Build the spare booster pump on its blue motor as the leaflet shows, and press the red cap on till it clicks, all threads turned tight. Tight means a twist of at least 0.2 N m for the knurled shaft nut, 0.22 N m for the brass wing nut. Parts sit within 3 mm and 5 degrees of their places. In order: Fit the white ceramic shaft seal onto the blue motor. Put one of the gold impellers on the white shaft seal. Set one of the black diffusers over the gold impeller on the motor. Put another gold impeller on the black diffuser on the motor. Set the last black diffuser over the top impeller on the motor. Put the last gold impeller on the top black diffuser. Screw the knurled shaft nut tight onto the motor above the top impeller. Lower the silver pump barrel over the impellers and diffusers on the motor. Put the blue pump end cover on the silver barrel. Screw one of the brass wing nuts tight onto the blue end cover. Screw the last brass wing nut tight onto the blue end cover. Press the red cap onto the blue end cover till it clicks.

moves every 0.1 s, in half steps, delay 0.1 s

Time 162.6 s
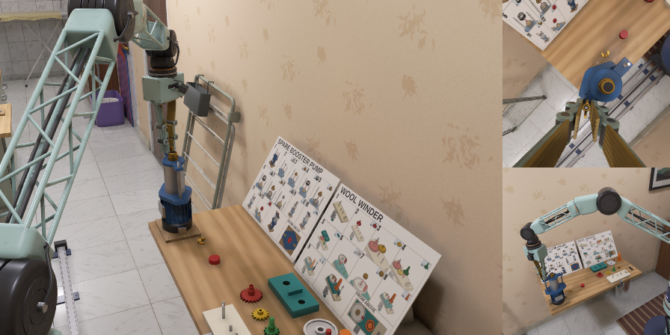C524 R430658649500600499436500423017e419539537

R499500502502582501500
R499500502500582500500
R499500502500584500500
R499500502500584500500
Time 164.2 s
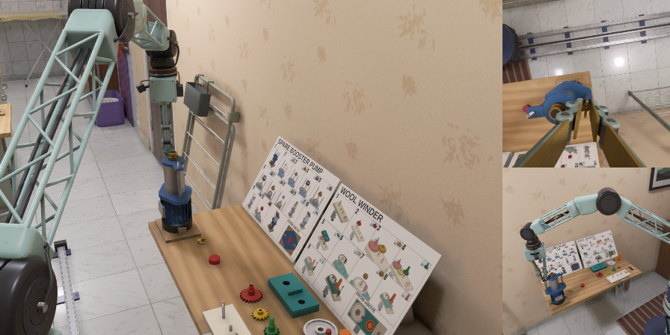C524 R430658649500600500503500600017e419539537

R499500502500582500500
R499500502500582500500
R499500502500582500500
R499500502502582501500
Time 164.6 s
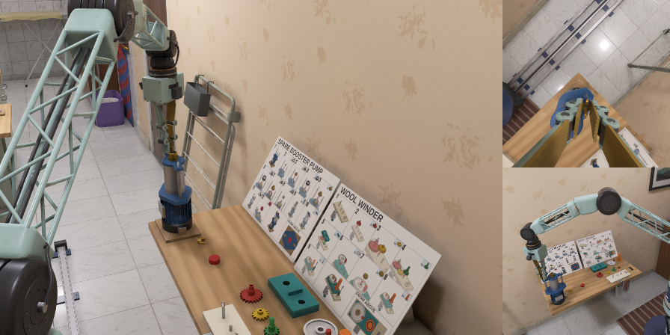C524 R430658649500600499561500580017e419539537

R499500502503582499500
R499500502500584500500
R499500502500584500500
R499500502500564500528
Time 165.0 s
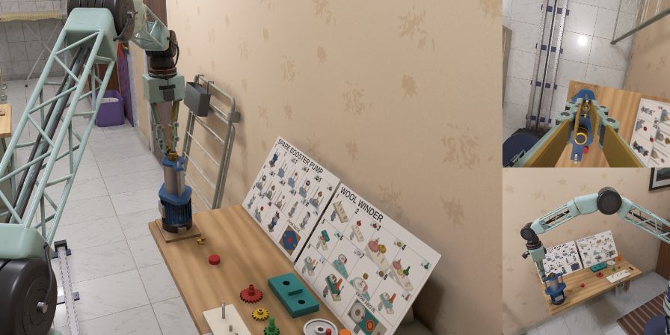C524 R430659649500600499598500522017e419539537

R499500502502530501500
hold
hold
hold
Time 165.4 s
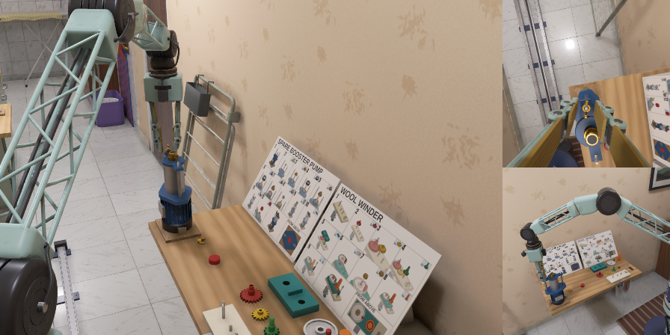C524 R430658649500600500600500508045e419539537

hold
R500500500500482500500
R500500500500448500500
R500500500500426500500
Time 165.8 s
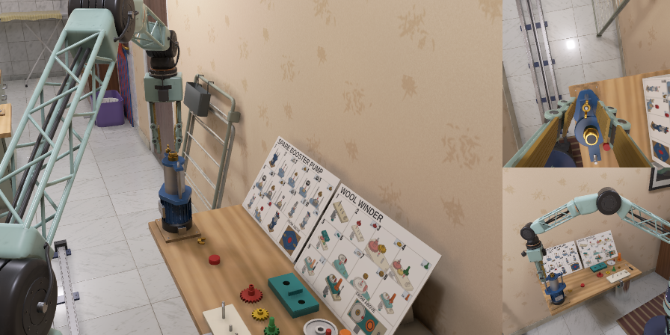C524 R430659649500600500597500526045e419539537

R500500500500418500500
R500500500500418500500
R500500500500418500500
R500498500500418500500
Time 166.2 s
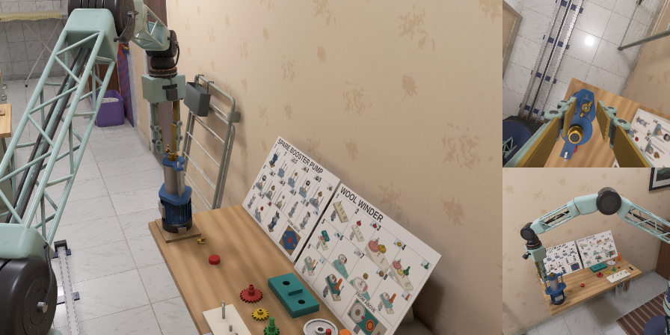C524 R430659649500600500570500572045e419539537

R500498500500418500500
R500500500500418500500
R500502500500418500500
R500500500500418500500
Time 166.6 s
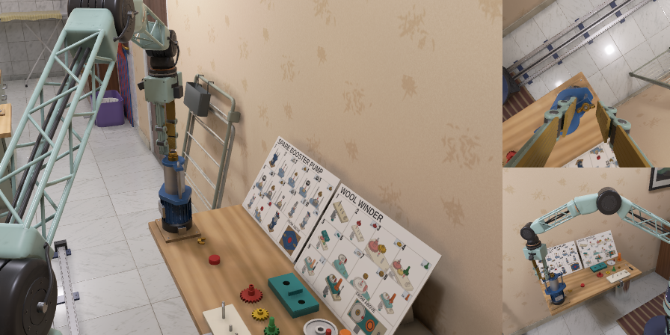C524 R430658649500600500507500600045e419539537

R500500500500418500500
R500500500500418500500
R500500500500418500500
R500500500500418500500
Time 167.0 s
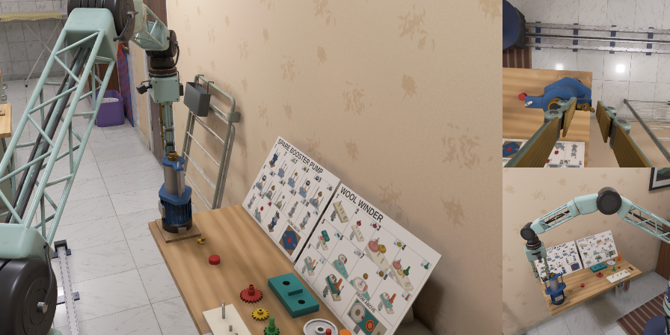C524 R430658649500600500455500589045e419539537

R500500500500418500500
R500500500500418500500
R500500500500418500500
R500498500500418500500
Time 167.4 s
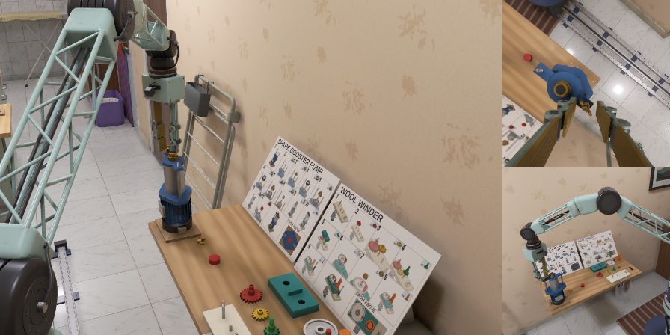C524 R430658649500600500408500539045e419538537

R500500500500418500500
R500500500500420500500
R500500500500420500500
R500500500498418499500
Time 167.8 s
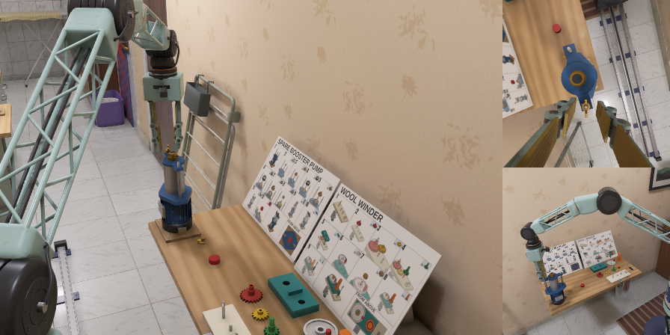C524 R430658649500600500401500486045e419538537

R500500500500418500500
R500500500500418500500
R501498498500418500500
R500500500500418500500
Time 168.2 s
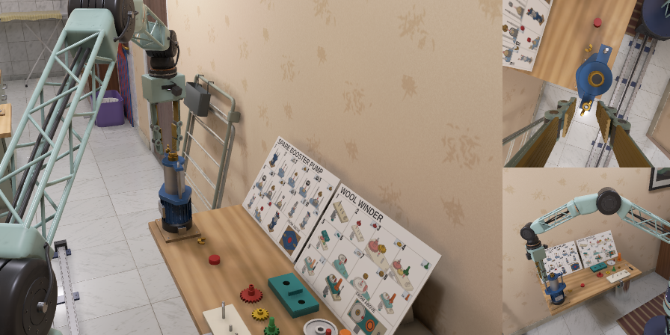C524 R430658649500600500433500426045e419539537

R500500500500418500500
R500500500500418500500
R500500500500418500500
R500500500500418500500
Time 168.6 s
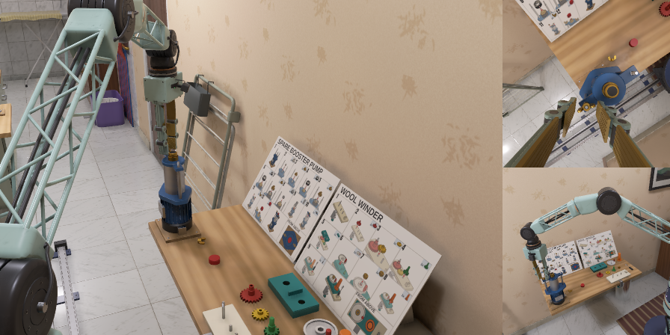C524 R430658649500600500489500401045e419539537

R500500500500418500500
R500500500500418500500
R500500500500420500500
R500500500500420500500
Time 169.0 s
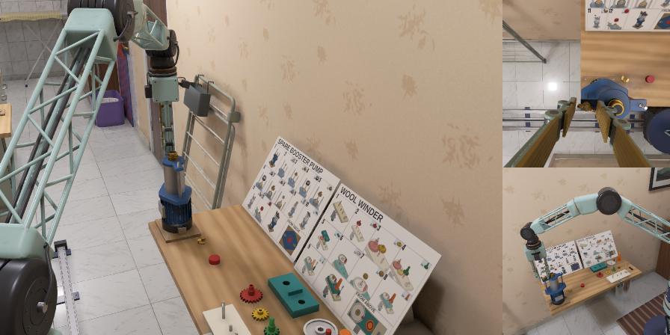C524 R430658649500600500548500412045e419539537

R500498500500418500500
R500500500500418500500
R500500500500418500500
R500500500500442500500
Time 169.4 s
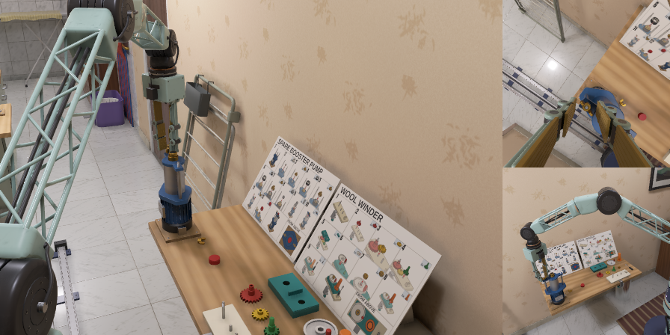C524 R430658649500600500590500457045e418538537

R500500500500476500500
hold
R500500500500502500466
hold
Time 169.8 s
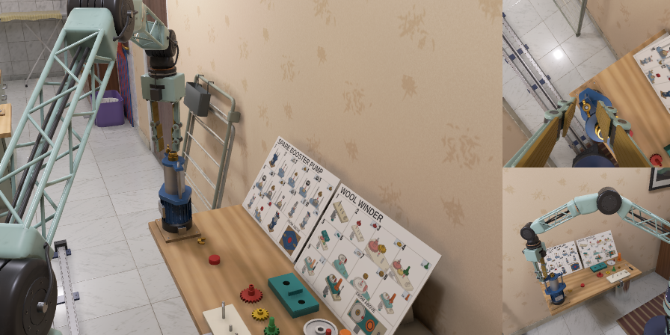C524 R430658649500600500594500467045e418538537

hold
hold
hold
hold
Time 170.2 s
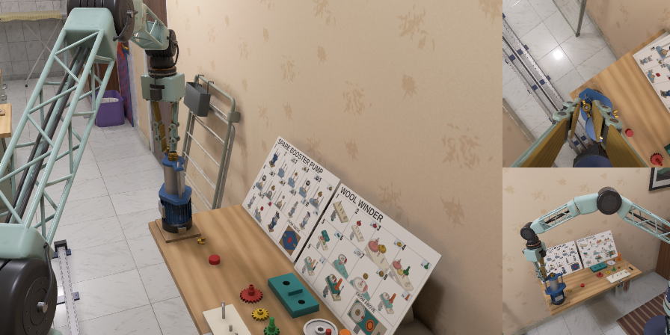C524 R430658649500600500594500466017e418538537

hold
hold
R499500502500534500493
R499500502500568500500
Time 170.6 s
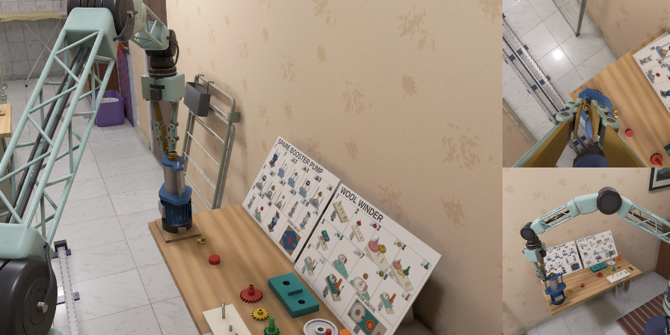C524 R430658649500600500591500458017e418538537

R499500502500582500500
R499500502500584500500
R499500502500584500500
R499500502500582500500
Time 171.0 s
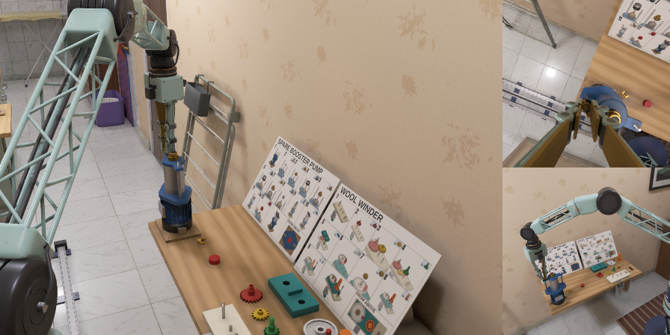C524 R430658649500600500550499413017e419539537

R499500502500584500500
R499500502500584500500
R499500502502584501500
R499500502502582501500
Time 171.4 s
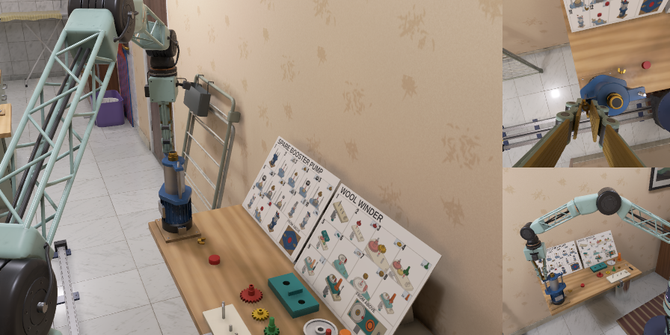C524 R430658649500600500482500402017e419539537

R499500502500582500500
R499500502500584500500
R499500502501584498500
R499500502500582500500
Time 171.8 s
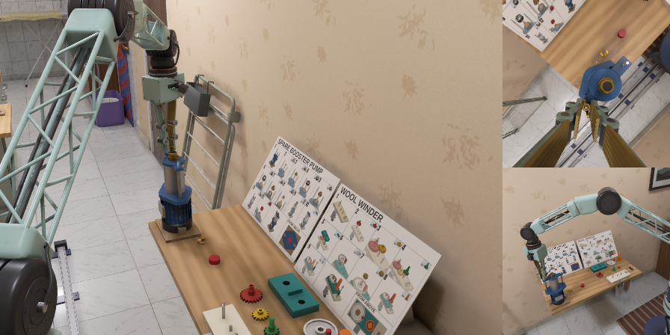C524 R430658649500600500434500425017e419539537

R499500502500582500500
R499500502502584501500
R499500502503584499500
R499500502500582500500
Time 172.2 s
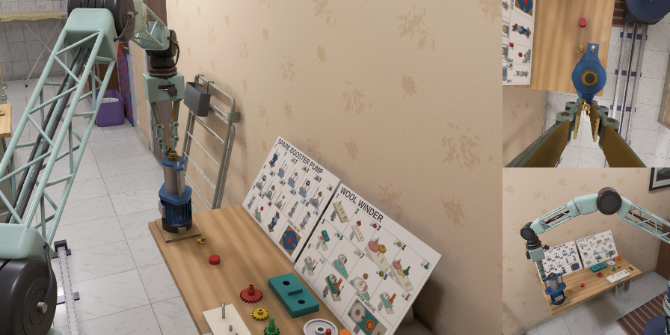C524 R430658649500600500401500485017e419538537

R499500502500582500500
R499500502500584500500
R499500502503584499500
R499500502500582500500
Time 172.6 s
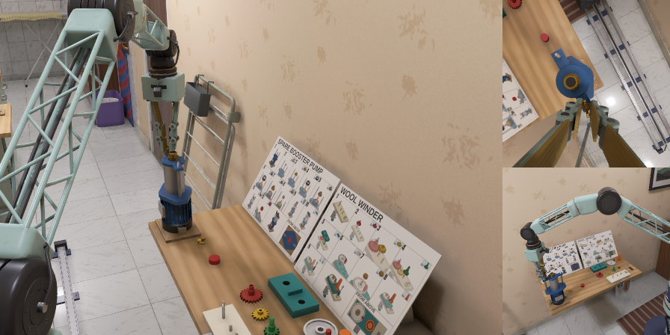C524 R430658649500600500408500538017e418538537

R499500502500582500500
R499500502500584500500
R499500502503584499500
R499500502502582501500
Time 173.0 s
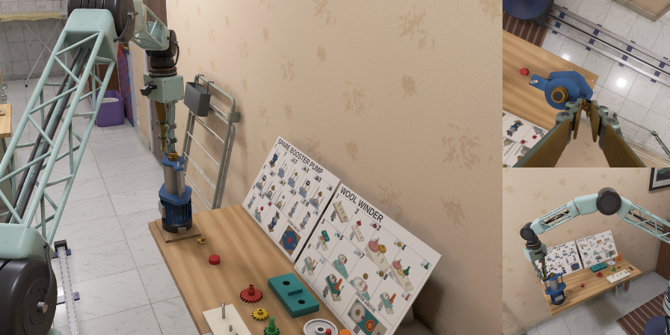C524 R430658649501600500454500589017e418539537

R499500502502582501500
R499500502500584500500
R499500502500584500500
R499500502502582501500
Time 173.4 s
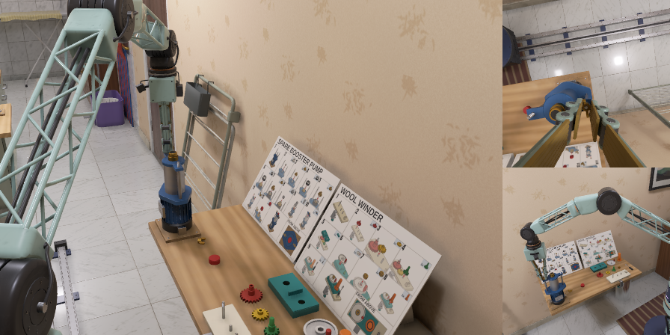C524 R430658649500600499514501599017e418539537

R499500502502582501500
R499500502500584500500
R499500502500584500500
R499500502502582501500
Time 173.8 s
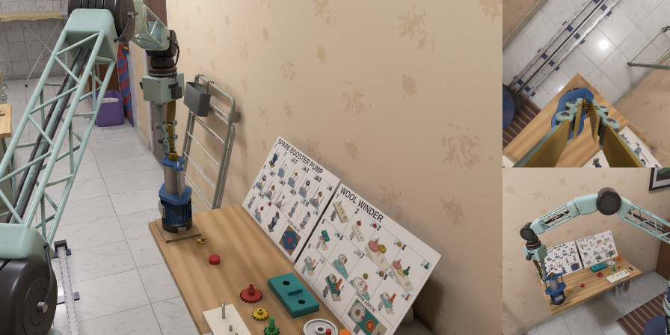C524 R430658649500600499569500573017e419539537

R499500502502582501500
R499500502500584500500
R499500502501584498500
R499500502501572498528
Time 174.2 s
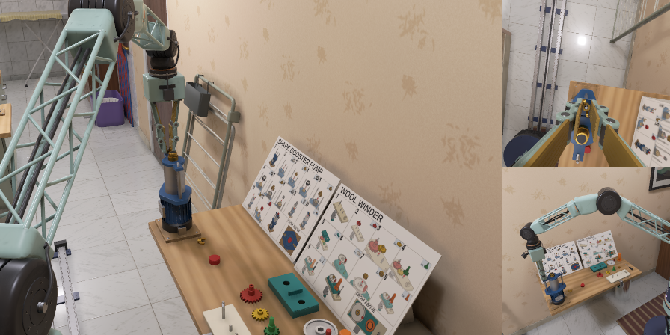C524 R430658649500600499596500526017e418539537

R499500502502540501500
hold
R501500498500502500500
hold
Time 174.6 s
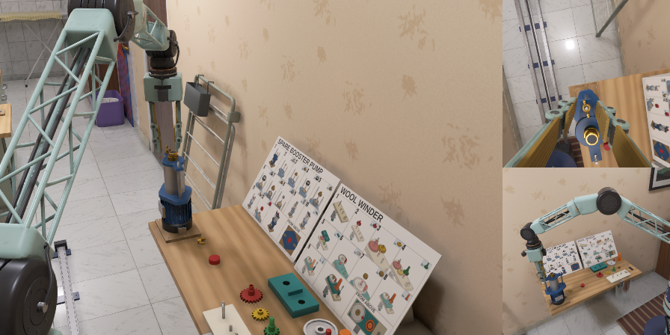C524 R430658649500600500600500508045e419539537

hold
R500498500500488500500
R500498500500458500500
R500500500500430500500
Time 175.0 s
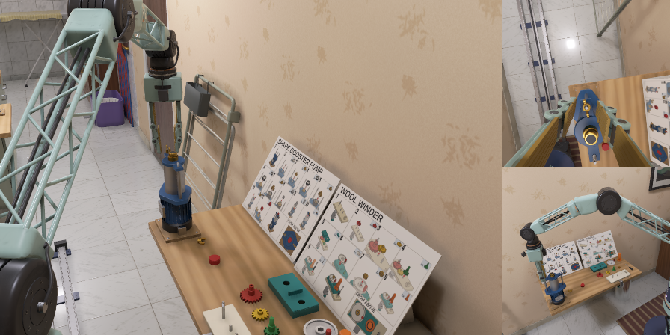C524 R430658649500600500598500522045e418539537

R500500500500418500500
R500500500500418500500
R500500500500418500500
R500500500500418500500
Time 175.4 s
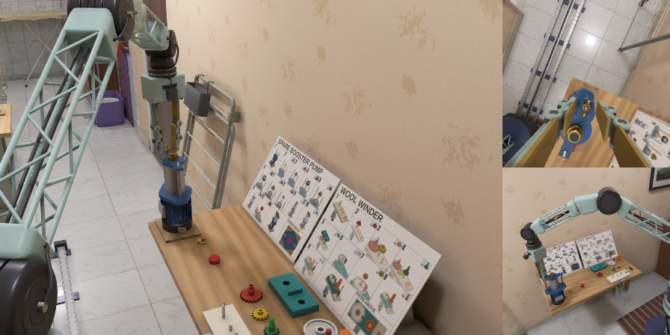C524 R430658649500600500567500574045e418538537

R500500500500418500500
R500500500500418500500
R500502500500418500500
R500502500500418500500
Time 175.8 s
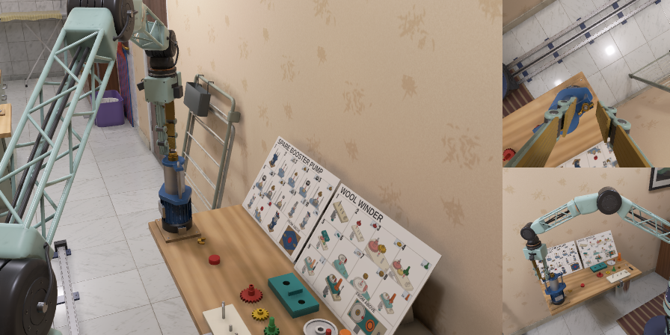C524 R430659649500600500504500600045e418538537

R500500500498420499500
R500500500498418499500
R500500500499418502500
R501500498499418502500
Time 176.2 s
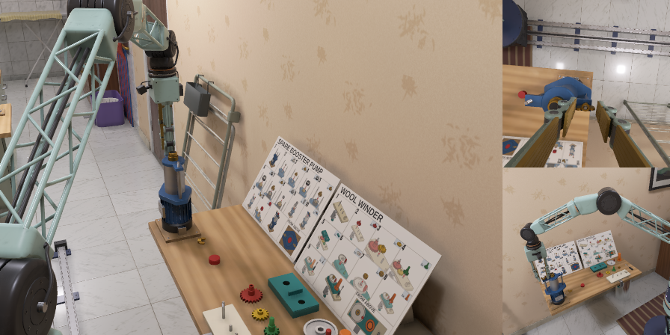C524 R430658649500600500445500584045e419539537

R500498500500418500500
R499500502500418500500
R500500500500418500500
R502500501500418500500
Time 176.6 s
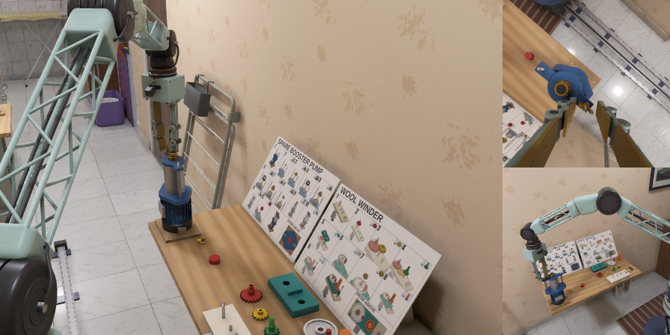C524 R430659649500600500407500536045e419539537

R500498500500418500500
R500500500500418500500
R500502500500420500500
R500500500500420500500
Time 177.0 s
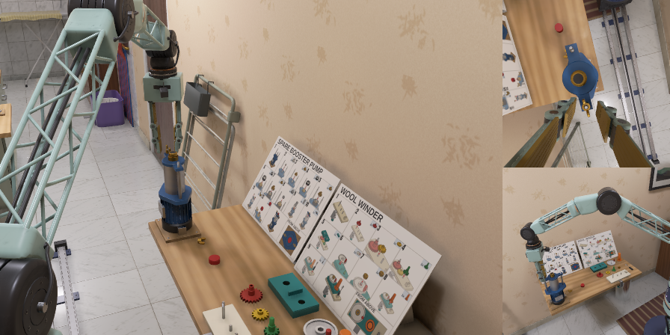C524 R430659649500600500403500475045e419539537

R500500500500418500500
R500500500500418500500
R500500500500418500500
R500500500500418500500
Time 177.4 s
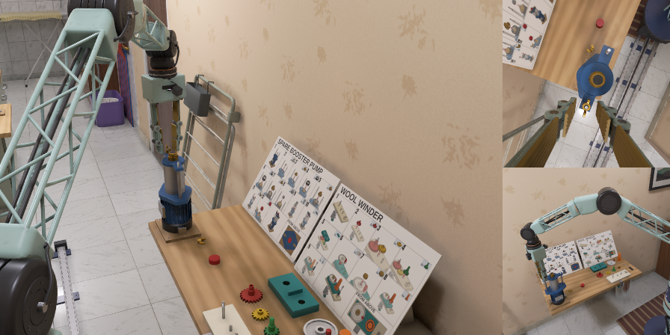C524 R430659649500600500436500423045e419539537

R500500500500418500500
R500500500500418500500
R500500500500418500500
R500500500500418500500
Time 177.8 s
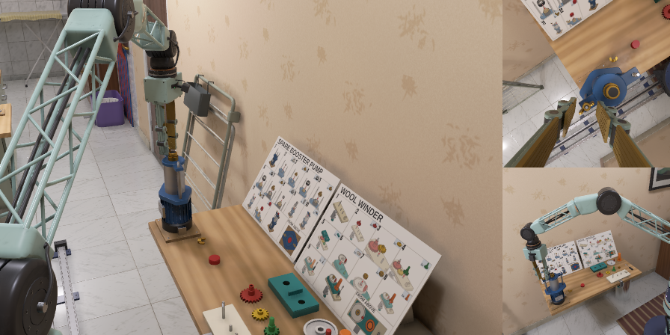C524 R430659649500600500485500401045e419539537

R500500500500418500500
R500500500500420500500
R500500500500420500500
R500500500500418500500
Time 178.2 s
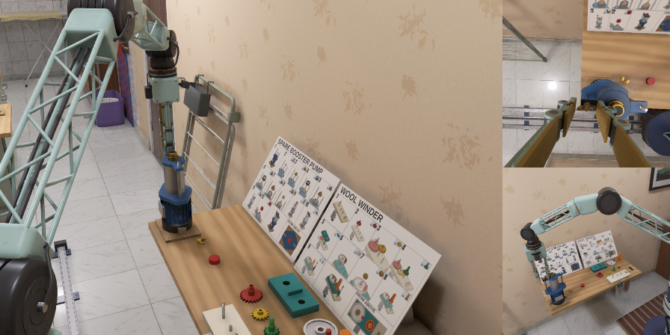C524 R430659649500600500544500410045e419539537

R500500500500418500500
R500500500500418500500
R500500500500418500500
R500500500500434500500
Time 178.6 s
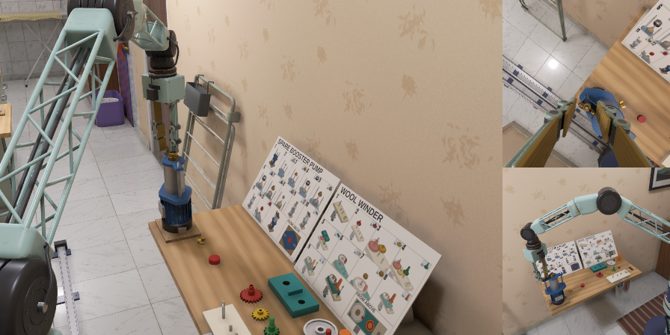C524 R430659649500600500588500453045e418539537

R500500500500466500500
hold
hold
R500500500500502500466
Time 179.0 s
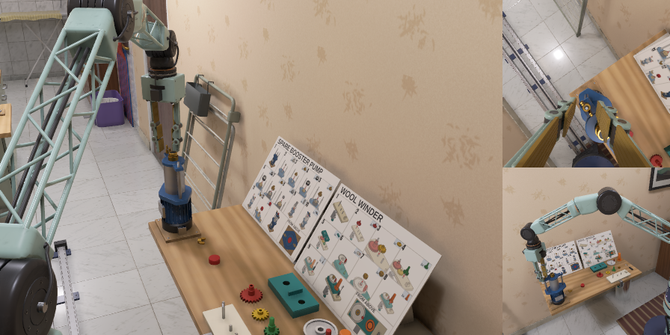C524 R430659649500600500595500467045e418539537

hold
hold
hold
hold
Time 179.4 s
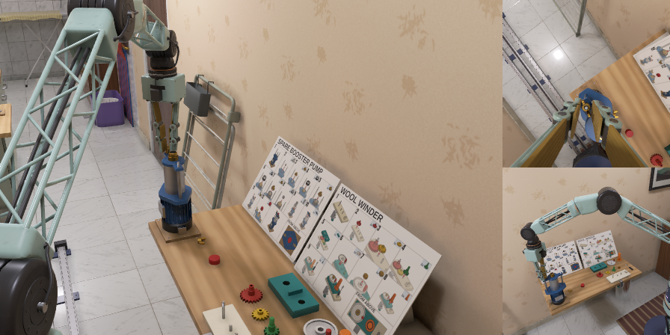C524 R430658649500600500594500467017e419539537

hold
hold
R500500500500500500493
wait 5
R498500499500534500500
R498500499500568500500
R498500499500582500500
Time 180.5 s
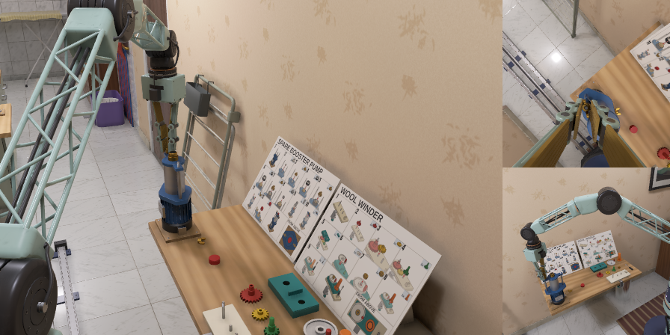C524 R430659649500600500583500445017e419538537

R500500500500584500500
R497500501500584500500
R497500501500582500500
R497500501500582500500
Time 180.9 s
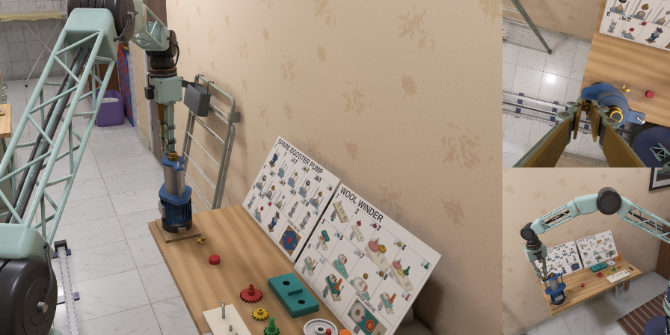C524 R430659649501600500535500406017e418539537

R499500502500582500500
R497500501500582500500
R497500501502582501500
R497500501502582501500
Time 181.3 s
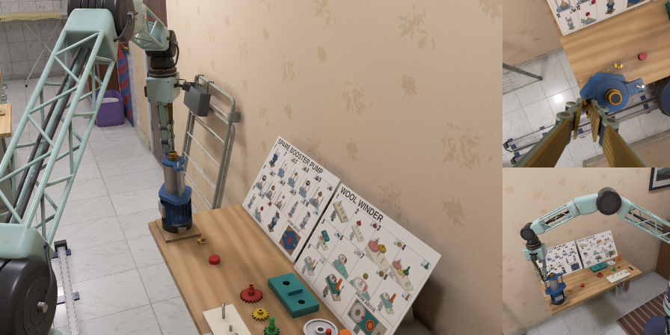C524 R430659649501600500475500403017e418539537

R499500502500582500500
R499500502500582500500
R497500501502584501500
R497500501502584501500
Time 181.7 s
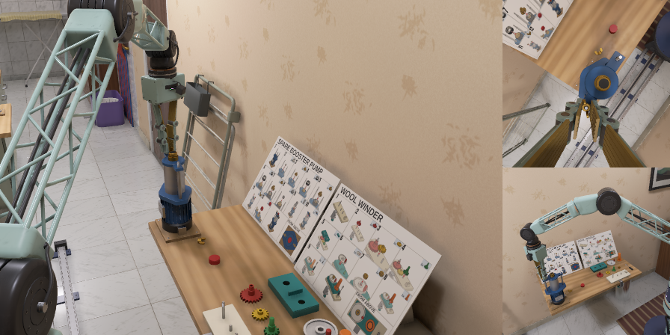C524 R430659649501600500423500436017e418539537

R499500502500582500500
R499500502500582500500
R499500502502582501500
R499500502502582501500
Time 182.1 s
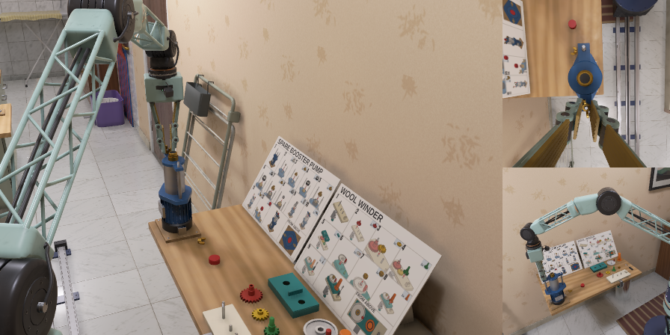C524 R430659649500600500400500493017e419539537

R499500502500582500500
R499500502500582500500
R499500502502584501500
R499500502502584501500
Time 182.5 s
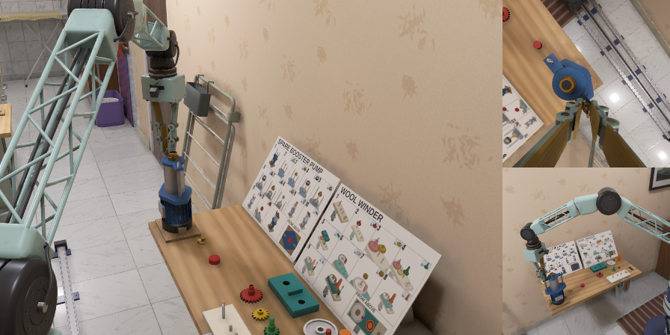C524 R430659649500600500415500552017e419539537

R499500502500582500500
R499500502500582500500
R499500502500582500500
R499500502500582500500
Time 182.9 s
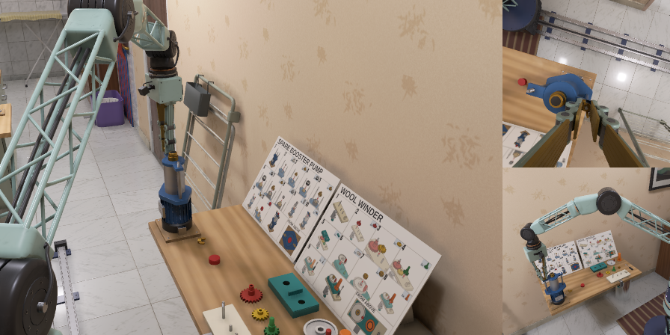C524 R430659649500600499461501592017e419539537

R499500502500582500500
R499500502503582499500
R500500500503582499500
R500500500500582500500
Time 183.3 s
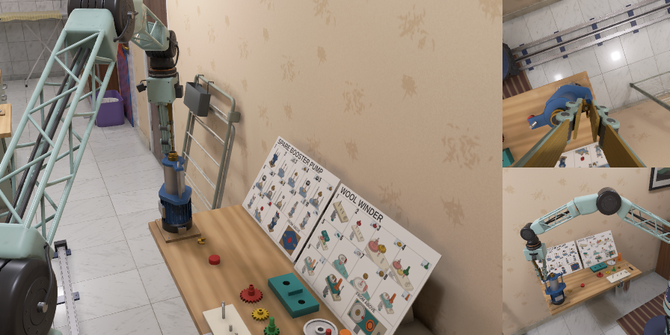C524 R430659649501600500522500598017e418538537

R499500502499582502500
R500500500500582500500
R500500500503582499500
R500500500502582501500
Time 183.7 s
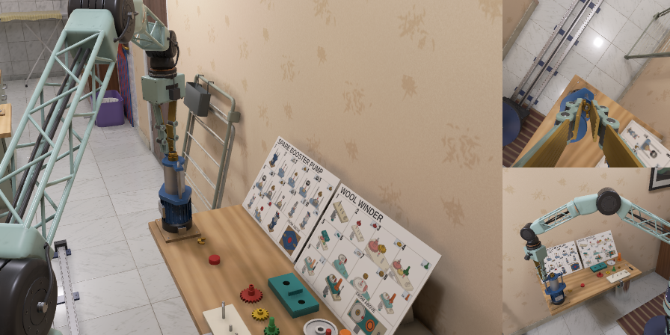C524 R430659649500600500574500567017e418539537

R500500500500582500500
R500500500498582499500
R500500500500572500528
R500500500502540501500
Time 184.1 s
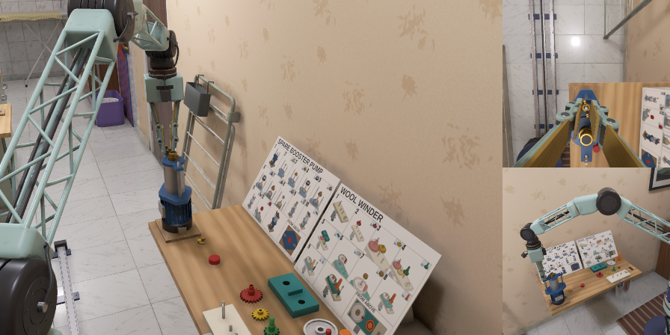C524 R430659649500600499599500514018e418539537

R500500500502512501500
hold
R500500500
hold
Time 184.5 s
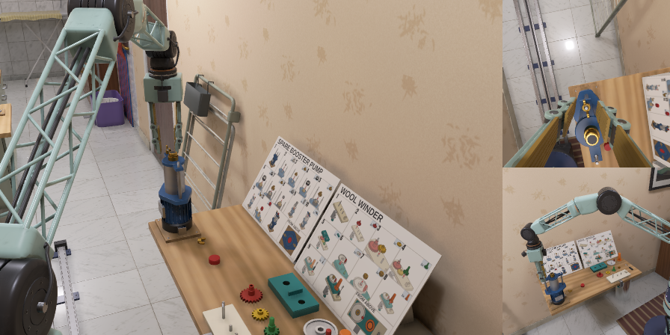C524 R430659649500600500600500508045e419538537

R500500500500490500500
R500500500498458499500
R500500500498430499500
R500500500500418500500
